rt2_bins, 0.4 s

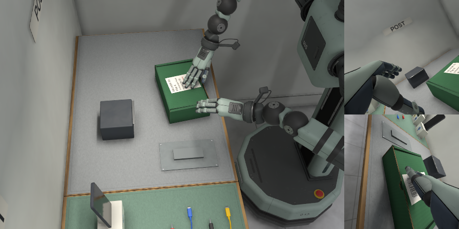R 475 -58 864, -9 -8 -99, 72 68 -12, 27, tips 47 87 62, 22 121 81, 4 133 80, -15 123 81. L 497 185 966, 46 -46 -76, -84 5 -54, 81, tips 13 10 103, 18 -89 104, 3 -90 105, -11 -90 102. Base. Camera 717 939 1935, -8 -61 -79, -99 12 1

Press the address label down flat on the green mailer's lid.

0 130 130 144 128 128 128 186 128 128 128 128 127 129 128 127 128 128 126 129 129 128 128 128 128 128 0 128 128 128 128 128 128 128 128 128 128 128 128 128 128 128
